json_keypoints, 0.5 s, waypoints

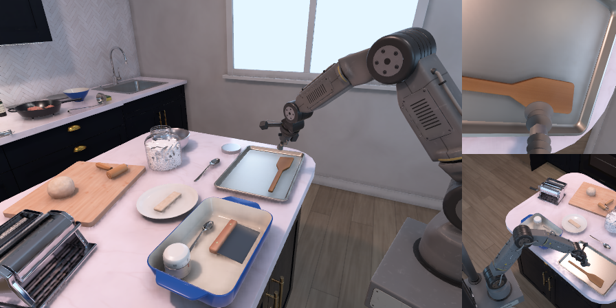R 634 -137 108, 44 -21 -87, 70 -53 48, 40. Base. Camera 103 678 542, 63 -65 -43, -72 -69 -2
{"arm": {"points": [581.2, -112.4, 212.5, 613.0, -121.4, 93.3, 655.1, -153.0, 122.0]}, "base": [0.0, 0.0, 0.000]}

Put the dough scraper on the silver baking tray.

{"arm": {"points": [522.5, 62.2, 208.3, 588.6, 34.6, 107.5, 623.9, 18.0, 153.1]}, "base": [-0.1, 0.2, 0.000]}
